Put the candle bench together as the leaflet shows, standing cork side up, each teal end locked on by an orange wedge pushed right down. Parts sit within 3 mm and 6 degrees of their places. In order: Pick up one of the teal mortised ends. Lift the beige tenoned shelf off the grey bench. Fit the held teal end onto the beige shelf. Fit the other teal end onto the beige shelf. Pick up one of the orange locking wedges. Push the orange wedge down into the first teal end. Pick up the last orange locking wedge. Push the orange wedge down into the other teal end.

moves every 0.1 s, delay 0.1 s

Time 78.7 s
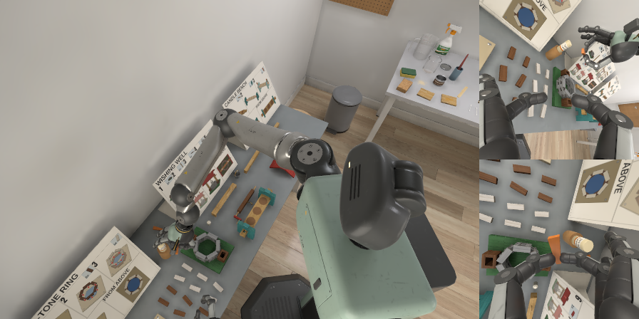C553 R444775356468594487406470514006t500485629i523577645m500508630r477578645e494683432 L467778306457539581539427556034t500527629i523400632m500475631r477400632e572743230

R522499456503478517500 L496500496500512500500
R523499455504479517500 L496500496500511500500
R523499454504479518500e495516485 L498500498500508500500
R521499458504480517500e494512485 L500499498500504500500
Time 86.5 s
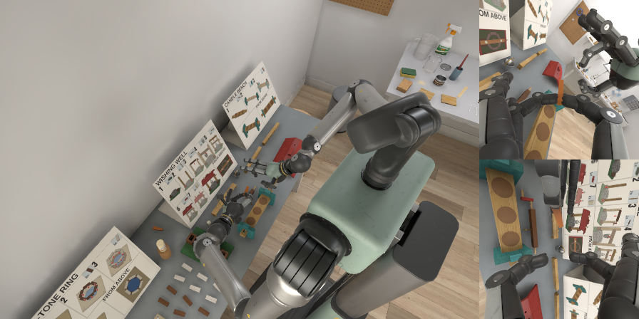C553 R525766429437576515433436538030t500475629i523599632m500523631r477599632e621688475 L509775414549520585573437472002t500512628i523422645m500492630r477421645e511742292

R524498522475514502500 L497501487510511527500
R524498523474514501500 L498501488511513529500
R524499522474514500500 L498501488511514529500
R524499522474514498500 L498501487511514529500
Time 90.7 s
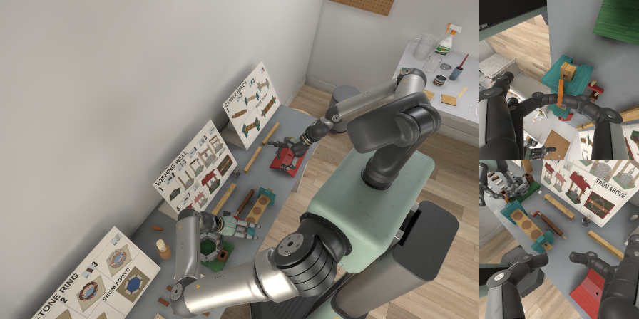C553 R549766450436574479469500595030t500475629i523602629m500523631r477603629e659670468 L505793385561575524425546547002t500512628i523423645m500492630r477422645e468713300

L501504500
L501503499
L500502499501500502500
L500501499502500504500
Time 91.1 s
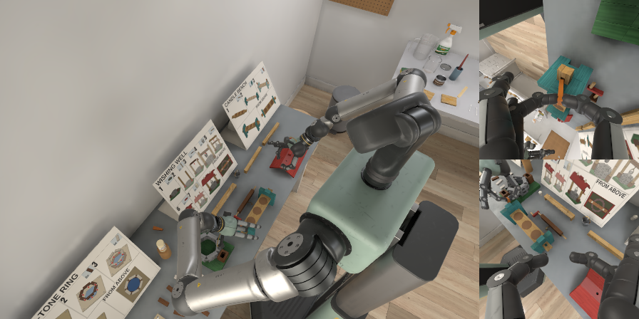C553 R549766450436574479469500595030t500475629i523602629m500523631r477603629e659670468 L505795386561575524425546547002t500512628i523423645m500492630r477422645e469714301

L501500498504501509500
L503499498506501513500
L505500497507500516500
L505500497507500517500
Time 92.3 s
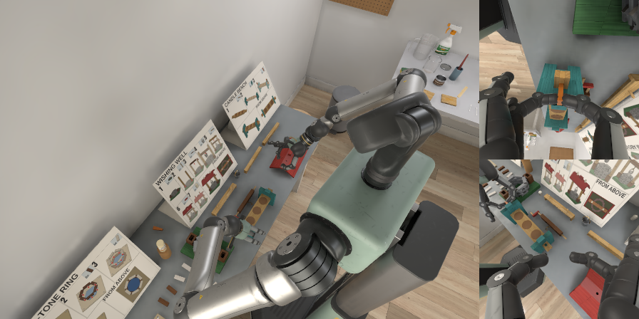C553 R549766450436574479469500595030t500475629i523602629m500523631r477603629e659670468 L508798385524591533415503553002t500512628i523423645m500492630r477422645e471715291

hold
Lt500490495
hold
L501501499
L501503499
L501505499500501499500
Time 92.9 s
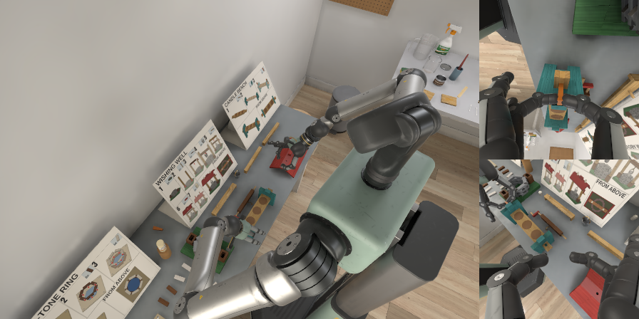C553 R549766450436574479469500595030t500475629i523602629m500523631r477603629e659670468 L508798385524591533415503553002t500512628i523423645m500492630r477422645e471715291

L500506499501501499500
L500506500503501499500
L500506499504500498500
hold
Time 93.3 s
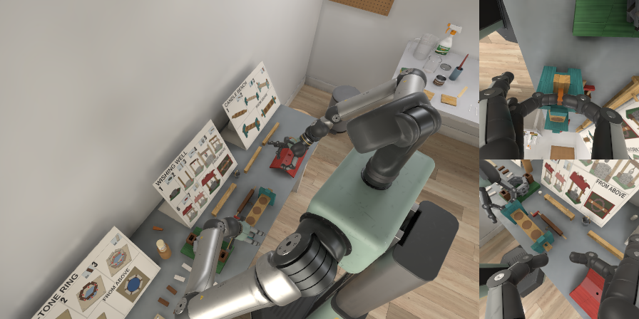C553 R549766450436574479469500595030t500475629i523602629m500523631r477603629e659670468 L508801385526590535416503554002t500512628i523423645m500492630r477422645e472715290

hold
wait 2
L501500499
hold
hold
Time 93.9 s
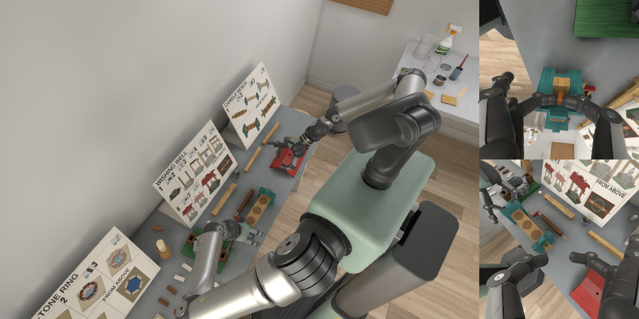C553 R549766450436574479469500595030t500475629i523602629m500523631r477603629e659670468 L508802385527589536416503554002t500512628i523423645m500492630r477422645e472716289

hold
R497499495499501501500t500498500m500502500 L500499499t500495497m500511493
R494499490497502503500 Lt500499500m500501500
R489499482494504506500 Lt500501500m500499500
R485498475491506508500 Lt500501500
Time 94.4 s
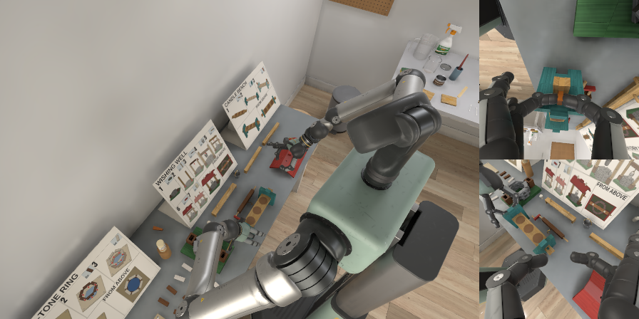C553 R547766447433571479471502596033t500474629i523602629m500524631r477603629e659671468 L508802385527589536416503554003t500513629i523423645m500491631r477422645e472716289

R480498469489507511500 Lt500501499m500500499
R477498465487508512500e483520504 L500499499t500502499i500498499m500499499r500498499
R476498463487509513500e479524504 L500498499t500505500i500497499m500495499r500497499
R475498463487510513500 L500497498t500510501i500486493m500489500r500487493
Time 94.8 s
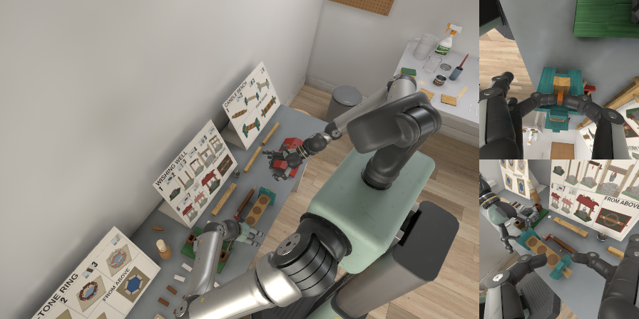C553 R537765434421556475480515597034t500474629i523602629m500525631r477603629e654677469 L508801385527589537416503554007t500515628i523422644m500490630r477421644e472716289

R476499463487509513500 L499493497t500511501i500483491m500488501r500483490
R477498464487509513500 L498489495t500509501i500484490m500490501r500484490
R477498463487509513500 L495485494499497499500t500505501i500489492r500488491
R477499463487509513500 L492482494498492498500t500502500r500492494
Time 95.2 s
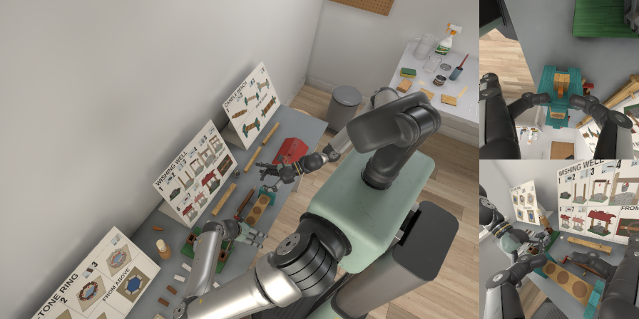C553 R526764418409534478489531594034t500474629i523602629m500525631r477603629e644692469 L507798384527589536416504554029t500525629i523404635m500478631r477404635e472714288

R479499467489508512500e474544482 L488481497497485497500r500495496
R482499472490507510500 L485483498496479496500i500496497
R487499480493505507500 L481488499495473494500r500499499
R492499486495504504500 L479492500494468492500
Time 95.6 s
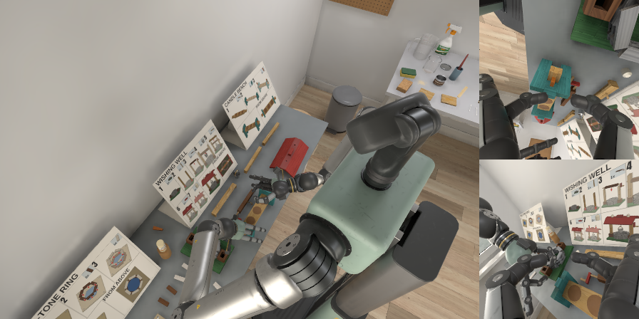C553 R516763406403516484493545589034t500474629i523602629m500525631r477603629e634710462 L501791383522590539405510530032t500526629i523400631m500476631r477398630e470711284

R497499493498502502500 L477494500494465492500i500498498
L477494500494465492500
L477494501495465492500i500497497
L478494501496465492500
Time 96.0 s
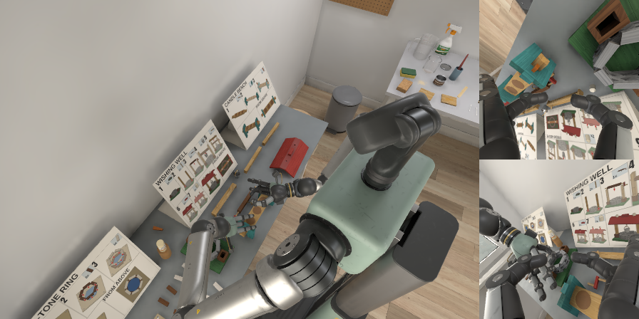C553 R514763403402513486494547588034t500474629i523602629m500525631r477603629e632715458 L490788383513591540405523478032t500526629i523400631m500476631r477398629e470710282

L478494500497465492500
R501499499 L477494500499464492500
L477494500500464492500
L477494501500464492500
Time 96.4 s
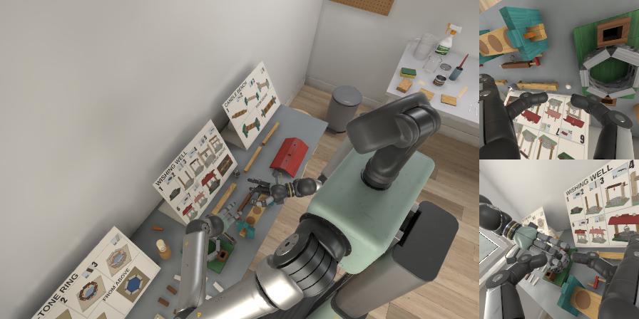C553 R514763403402513486494547588034t500474629i523602629m500525631r477603629e632715458 L480786384502591541433532433032t500526629i523400631m500476631r477397629e471710280

L478494501501465492500
L478494501502465492500
L477494500503465491500
L477494500504465491500e501501499
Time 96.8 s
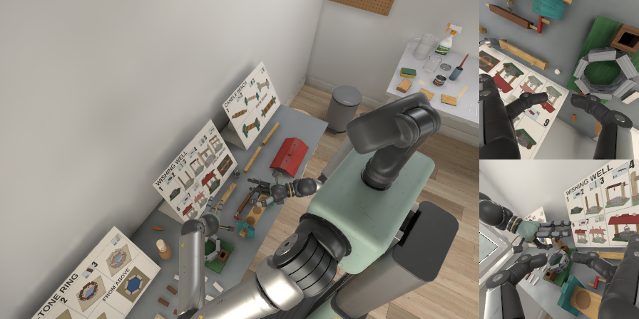C553 R514763403402513486494547588034t500474629i523602629m500525631r477603629e632715458 L470783385492590542480540410032t500526629i523400631m500476631r477397629e472711279

L478494500505465492500e502501499
L477494501506465492500
L478494501507465492500
L478494500507466492500
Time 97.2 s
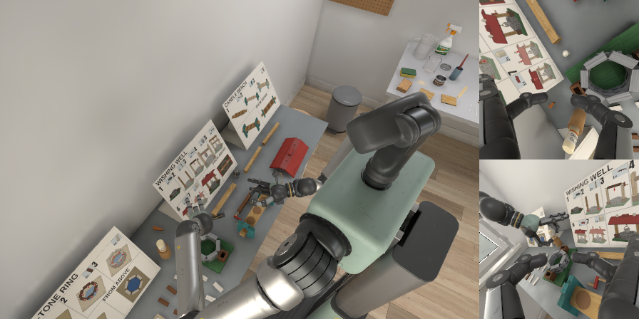C553 R514763403402513486494547588034t500474629i523602629m500525631r477603629e632715458 L459781385482589542532546417032t500526629i523400631m500476631r477397629e473712279

L478494500508466492500
L477494501510466492500
L478494501511466492500
L477494500511467492500
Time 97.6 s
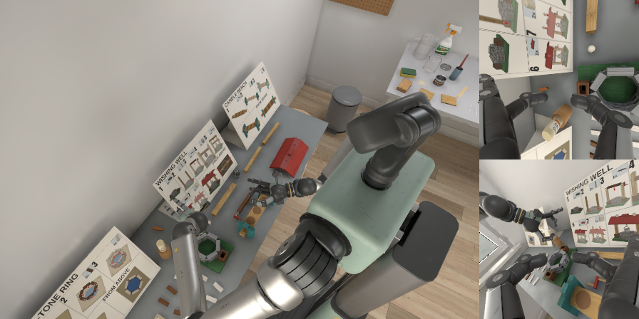C553 R514763403402513486494547588034t500474629i523602629m500525631r477603629e632715458 L449778386471586542573548451032t500526629i523400631m500476631r477397629e476715279

L477494501512467492500
L478494501513467492500e507509503
L478494500514467492500
L477494500515468492500
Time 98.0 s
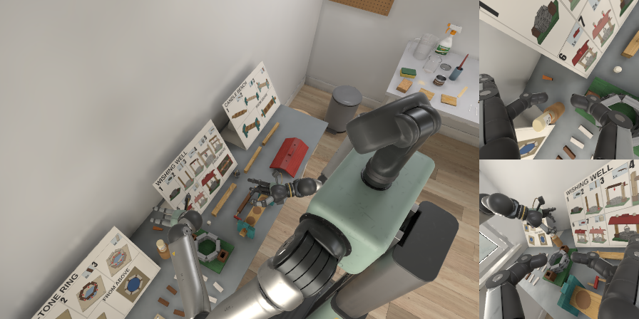C553 R514763403402513486494547588034t500474629i523602629m500525631r477603629e632715458 L439776386462583541591541502032t500526629i523400631m500476631r477397629e479719279

L477494500516469493500
L478493501516469493500
L481494501514473494500e510510507
L483496500512477495500e507508507
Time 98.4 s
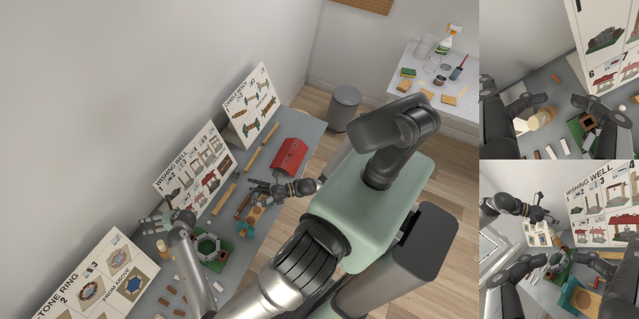C553 R514763403402513486494547588034t500474629i523602629m500525631r477603629e632715458 L428773387453578540582523552032t500526629i523400631m500476631r477397629e485725281

L488496500509483497500e505506505
L493497500506489498500e504504504
L497498500503495499500
L500499500501498500500
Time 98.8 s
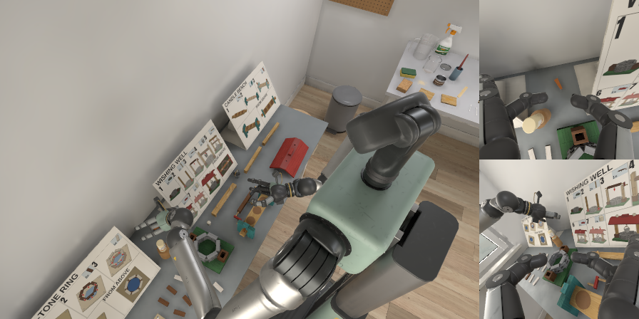C553 R514763403402513486494547588034t500474629i523602629m500525631r477603629e632715458 L423773387448576538570512571032t500526629i523400631m500476631r477397629e487727283

hold
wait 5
R501500500
hold
hold
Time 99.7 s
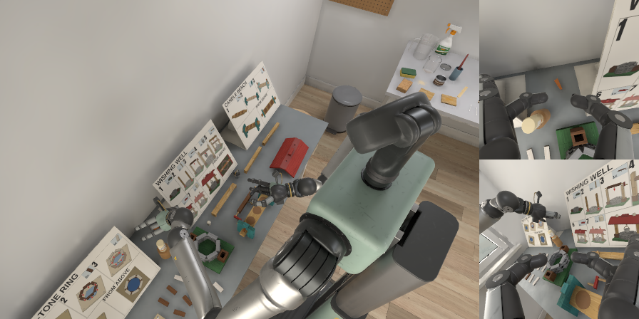C553 R514763403402513486494547588034t500474629i523602629m500525631r477603629e632715458 L423772387448576538569512571032t500526629i523400631m500476631r477397629e488728283

hold
L496502500500499499500
L491505502499497498500
L486511506497495496500
L482516508496494495500
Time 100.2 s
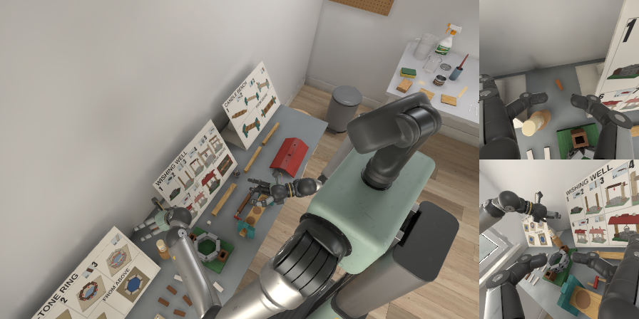C553 R515763403402513486494547588034t500474629i523602629m500525631r477603629e632715458 L421774388448577537568511573032t500526629i523400631m500476631r477397629e487728286

L481521509496494494500
L483525508496494494500
L487527507496495494500e491497529
L491529505496497494500e491496526
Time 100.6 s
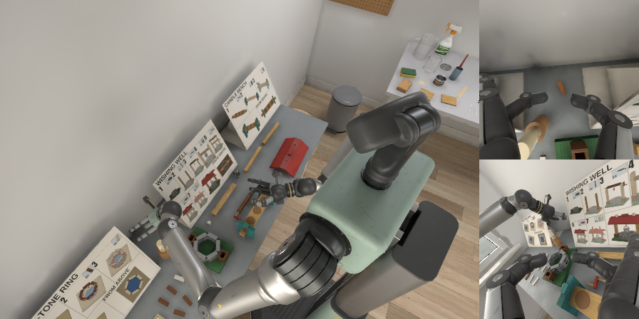C553 R514763404402513486494547588034t500474629i523602629m500525631r477603629e632715458 L413783391452584527562510578032t500526629i523400631m500476631r477397629e485729299

L494531503497498495500e494496523
L498532501497499495500
L499531500498500496500
L500529500498500497500
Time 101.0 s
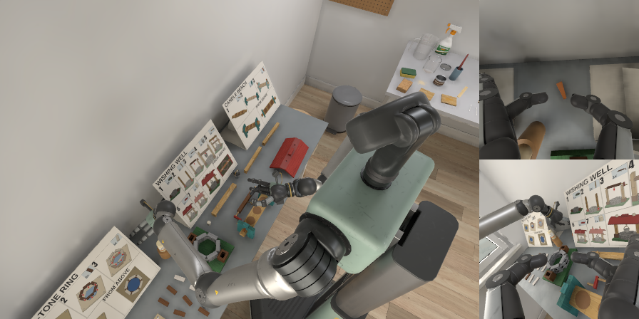C553 R514763403402513486494547588034t500474629i523602629m500525631r477603629e632715458 L410797393459589521560509580032t500526629i523400631m500476631r477397629e483728309

L501524499
L501519500
L501514499500500500500
L501508499
